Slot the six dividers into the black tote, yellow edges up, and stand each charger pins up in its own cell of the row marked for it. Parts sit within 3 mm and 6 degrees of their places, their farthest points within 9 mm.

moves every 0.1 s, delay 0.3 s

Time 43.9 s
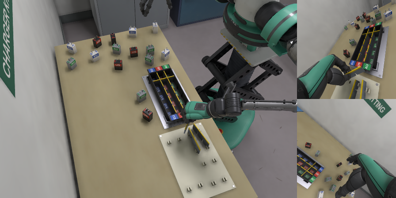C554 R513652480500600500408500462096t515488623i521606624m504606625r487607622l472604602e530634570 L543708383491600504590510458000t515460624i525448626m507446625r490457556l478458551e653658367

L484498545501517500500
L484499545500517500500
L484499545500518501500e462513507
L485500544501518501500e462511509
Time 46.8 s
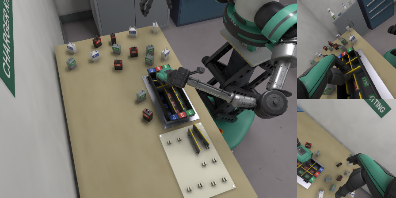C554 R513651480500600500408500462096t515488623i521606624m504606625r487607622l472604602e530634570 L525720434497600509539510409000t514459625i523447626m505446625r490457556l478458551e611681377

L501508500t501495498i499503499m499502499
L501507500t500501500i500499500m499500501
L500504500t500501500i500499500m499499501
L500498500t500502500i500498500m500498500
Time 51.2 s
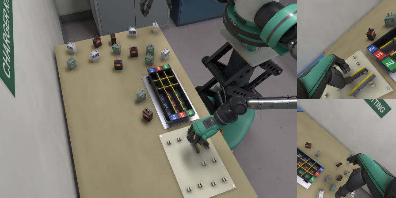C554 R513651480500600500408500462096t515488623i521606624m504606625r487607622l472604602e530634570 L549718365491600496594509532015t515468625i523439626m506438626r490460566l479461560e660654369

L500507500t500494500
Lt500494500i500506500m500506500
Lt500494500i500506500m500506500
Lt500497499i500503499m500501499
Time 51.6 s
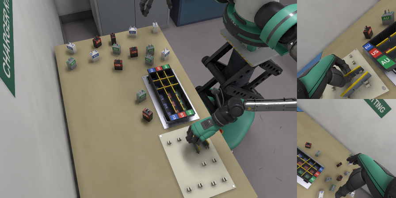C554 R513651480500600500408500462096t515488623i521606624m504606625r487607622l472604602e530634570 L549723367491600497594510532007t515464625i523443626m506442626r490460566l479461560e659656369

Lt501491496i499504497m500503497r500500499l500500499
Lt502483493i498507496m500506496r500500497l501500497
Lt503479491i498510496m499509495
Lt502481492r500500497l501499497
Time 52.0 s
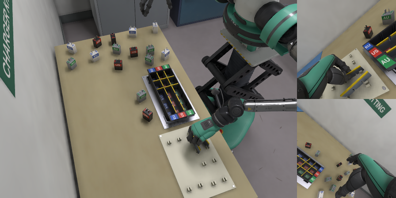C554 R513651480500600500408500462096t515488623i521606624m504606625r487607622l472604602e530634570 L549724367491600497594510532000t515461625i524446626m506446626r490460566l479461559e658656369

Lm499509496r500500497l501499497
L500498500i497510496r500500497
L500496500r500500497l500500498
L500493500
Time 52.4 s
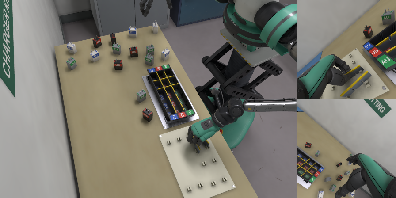C554 R513651480500600500408500462096t515488623i521606624m504606625r487607622l472604602e530634570 L549724367491600497594510532000t515459624i524447625m506446625r490460563l479460556e658656369

L500491500r500499497l500500498
L500489500
L500488500
L500488500r500499498l500499499
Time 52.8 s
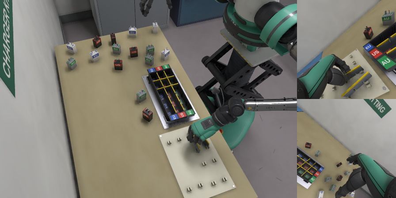C554 R513651480500600500408500462096t515488623i521606624m504606625r487607622l472604602e530634570 L549722367491600497594510532000t515459624i524447625m506446625r490460560l479460553e659656369

L500489501
L500493500
Lr499499499l500499499
hold
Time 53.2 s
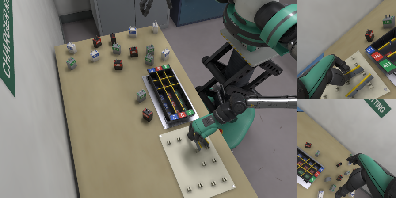C554 R513651480500600500408500462096t515488623i521606624m504606625r487607622l472604602e530634570 L549717367491600497594510532000t515459624i524447625m506446625r490458557l479460552e659654369

hold
L499494504500508500500t503483493m500508496
L497488509500515500500t502484494i498509496m500507496r500499500
L495487514500518500500t502485494
L493489520500518500500i498508497m499506497
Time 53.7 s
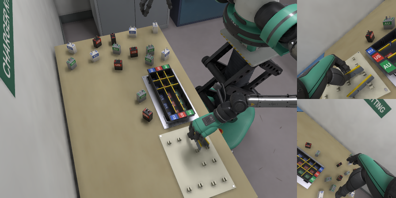C554 R513651480500600500408500462096t515488623i521606624m504606625r487607622l472604602e530634570 L549716367491600497594510532000t515459624i524447625m506446625r490457556l478458551e660654369

L491491524500518500500t502486494
L490493527501518500500t502486495i498507497
L490495527501518500500
L490496527500518501500
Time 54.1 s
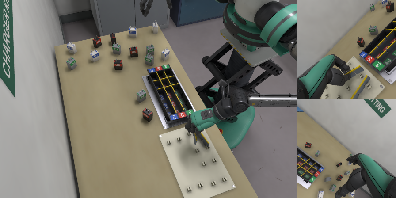C554 R513651480500600500408500462096t515488623i521606624m504606625r487607622l472604602e530634570 L547711373491600499599509508000t515459624i524447625m506446625r490457556l478458551e659654369

L490497528500518500500e484508497
L490497528501518500500e481510498
L490497527500518500500e480513499
L491499528500518500500e480512499
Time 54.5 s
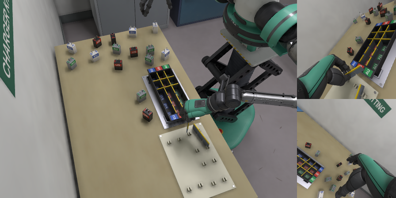C554 R513651480500600500408500462096t515488623i521606624m504606625r487607622l472604602e530634570 L543709383491600501598510484000t515460624i524447625m506446625r490457556l478458551e654659368

L490498528500518500500e477513500
L489498528501518500500
L489498527501518501500
L490499527500518501500
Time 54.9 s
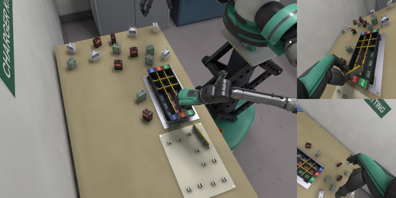C554 R513652480500600500408500462096t515488623i521606624m504606625r487607622l472604602e530634570 L538708397491600504589509455000t515460624i524447625m506446625r490457556l478458551e645663367

L491500525500518500500
L492501523500518500500
L493501520500518500500
L494501516500518500500
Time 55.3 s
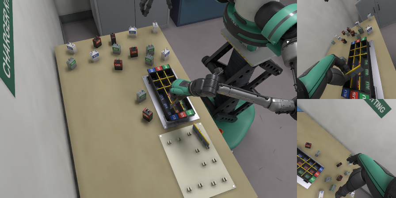C554 R513651480500600500408500462096t515488623i521606624m504606625r487607622l472604602e530634570 L534707409492599506573510433000t515460624i524447625m506446625r490457556l478458551e634669368

L495502513501518500500
L496502511501517500500
L497503509500513500500
L498505506500508500500
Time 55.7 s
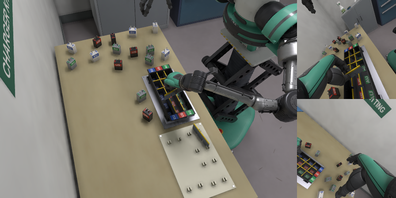C554 R513651480500600500408500462096t515488623i521606624m504606625r487607622l472604602e530634570 L531708417494600508555510417000t515460624i524447625m506446625r490457556l478458551e623674371

L499504503500504500500
L500501501
hold
hold
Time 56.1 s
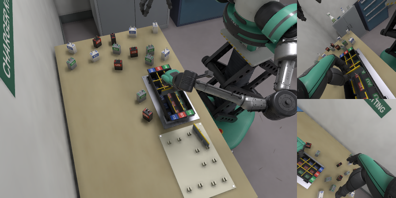C554 R513651480500600500408500462096t515488623i521606624m504606625r487607622l472604602e530634570 L529709422496599509535510407000t515460624i524447625m506446625r490457556l478458551e616676374

L500504501
L500509501499499500500
L501510500
L501509500
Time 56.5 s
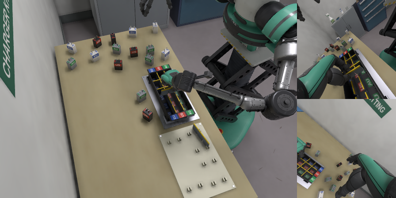C554 R513651480500600500408500462096t515488623i521606624m504606625r487607622l472604602e530634570 L529710422496599509533510406000t515460624i524447625m506446625r490457556l478458551e616676374

L500510500
L500512500e501501500
L501509500
hold
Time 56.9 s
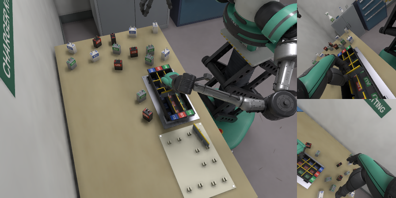C554 R513651480500600500408500462096t515488623i521606624m504606625r487607622l472604602e530634570 L529714422496600509534509406000t515460624i524447625m506446625r490457556l478458551e617678374

hold
L501502501
L501503501t503484494i498509497
L501510500t504482492i498510496m500508496
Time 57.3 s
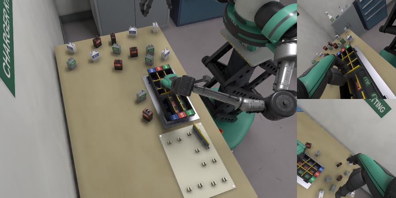C554 R513652480500600500408500462096t515488623i521606624m504606625r487607622l472604602e530634570 L529717422496600509534510406000t514460624i524447625m506446625r490457556l478458551e617678374

L502517500t504481492
L502518500
L501516500i497510496
L502514501
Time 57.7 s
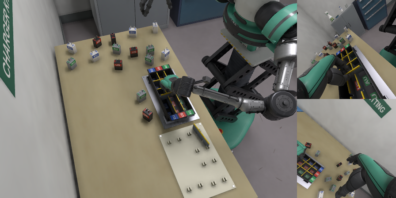C554 R513651480500600499408500462096t515488623i521606624m504606625r487607622l472604602e530634570 L529719422496600509534510406000t515459624i524447625m506446625r490457556l478458551e617678374

L502512501t502486495i497508497m499506498
Lt501495498i499502499m500502499
L501507500500500499500t500501500i501500500m500499500
L501503500t501501500i501499500m500499500
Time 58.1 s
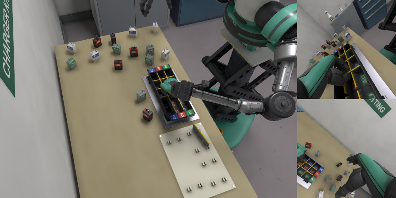C554 R513651480500600500408500462096t515488623i521606624m504606625r487607622l472604602e530634570 L529724422496600509534510407000t515459624i524447625m507446624r490457556l478458551e617680375

L501500500t500501500i501498500m500498500
L501498500t500502500i500497500m500497500
Lt500505500i500493500m500495500r500501501l500501501
L501499500t500505500i500492500r500500503
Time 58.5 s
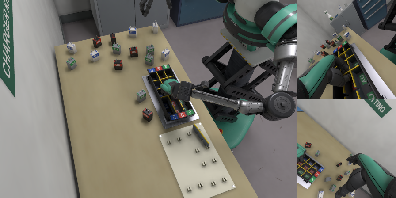C554 R513652480500600500408500462096t515488623i521606624m504606625r487607622l472604602e530634570 L529725422496600509534510407001t515461624i524446625m507445625r490457556l478458551e617681375

Li500492500r500501504l500501504
L500498500t500502500r500503505
L500487500i499496500r500502506l501501506
L501476499500499500500m499499500
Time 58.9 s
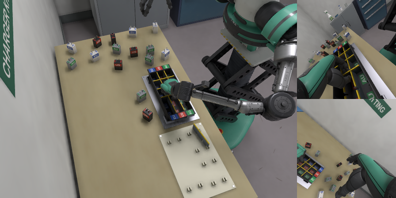C554 R513651480500600500408500462096t515488623i521606624m504606625r487607622l472604602e530634570 L529724422496600509534510407011t515466624i524440625m507440625r490457558l478459552e617681375

L505478493500492500500i500502500l501501504
L509487486500485500500r500500502
L511494481500482500500i500503500
L512497480500482500500
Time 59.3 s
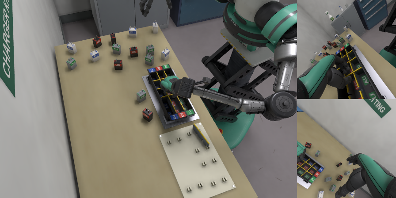C554 R513651480500600500408500462096t515488623i521606624m504606625r487607622l472604602e530634570 L530718422496600509536510407015t515467624i523435625m506439625r490459564l479461558e617679375

L512499480500482500500e529486491
L511499480500482500500
L511499480500482500500
L512499480500482500500
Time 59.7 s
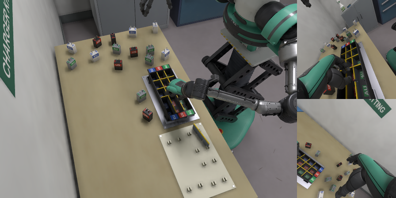C554 R513651480500600500408500462096t515488623i521606624m504606625r487607622l472604602e530634570 L534716415494600508556510418014t515467624i523438625m506439625r490460566l479461559e629675370

L512500480500481500500
L511500480500481500500
L511501480500482500500
L512501480500482499500
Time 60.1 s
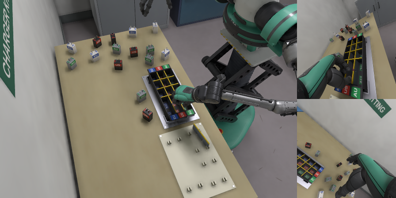C554 R513651480500600499408500462096t515488623i521606624m504606625r487607622l472604602e530634570 L539715405492600506579510439014t515467624i523438625m506439625r490460566l479461559e641669368

L512501480500482499500
L511500480499482500500
L511500480499482500500
L512501480500482500500
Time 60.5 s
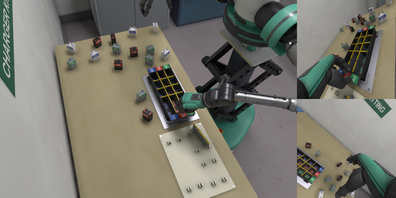C554 R513651480500600500408500462096t515488623i521606624m504606625r487607622l472604602e530634570 L543716397491600504591510460014t515467624i523438625m506439625r490460566l479461559e651662367

L512501480500482500500
L511501480500481500500
L511500481500481500500
L511500481500482499500
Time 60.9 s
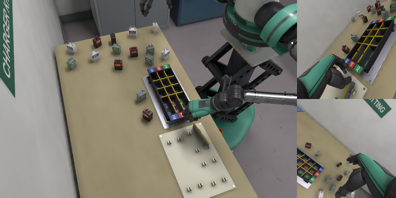C554 R513651480500600500408500462096t515488623i521606624m504606625r487607622l472604602e530634570 L549716387490600501599510490014t515467624i523438625m506439625r490460566l479461559e658655368

L510500482500482499500
L510501483500481500500
L509501485500481500500
L507500487499483500500
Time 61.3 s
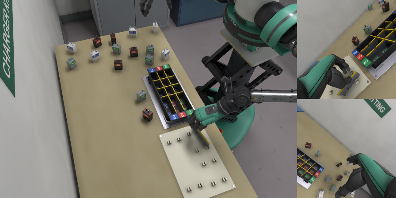C554 R513651480500600500408500462096t515488623i521606624m504606625r487607622l472604602e530634570 L553716378491600498598509517014t515467624i523438625m506439625r490460566l479461559e663650370

L506500489499487500500
L505500490500491499500
L504500494500495499500
hold
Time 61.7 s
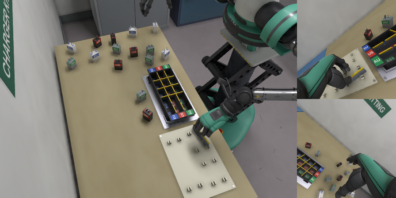C554 R513651480500600500408500462096t515488623i521606624m504606625r487607622l472604602e530634570 L557716372491600495590510542014t515467624i523438625m506439625r490460566l479461559e665648371

hold
hold
L496506507
L494511512501500501500
L496514509
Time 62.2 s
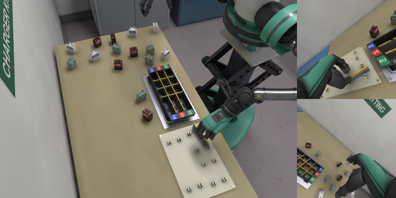C554 R513651480500600500408500462096t515488623i521606624m504606625r487607622l472604602e530634570 L558717369492600495587509548014t515467624i523438625m506439625r490460566l479461559e665648371

L499513504t500499500i500501500m500502500
L500510501t500496500i500503500m500504500
L500506500m500504500
L500503500t500496500i500503500m500504500
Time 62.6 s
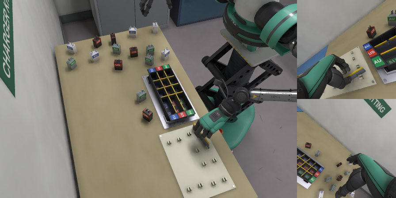C554 R513651480500600500408500462096t515488623i521606624m504606625r487607622l472604602e530634570 L557721373492600496587509548014t515467624i523438625m506439625r490460566l479461559e663651370

Lt500497500i500503500m500504500
Lt500497500i500503500m500504500
Lt500497500i500504500m500505500
Lt500498500i500504500m501500500
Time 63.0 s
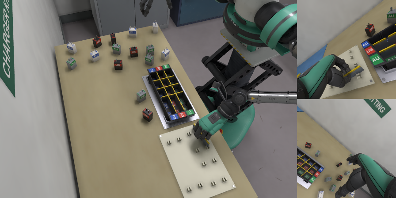C554 R513651480500600500408500462096t515488623i521606624m504606625r487607622l472604602e530634570 L556724373492600496587509548006t515463624i523441625m506443625r490460566l479461559e662652369

Lt500501500i500504500
Lt500499499m500501499
Lt501491497i499502499m499505498r500500499
L500498500t502483494i499505497m499509496r500500497l500500498
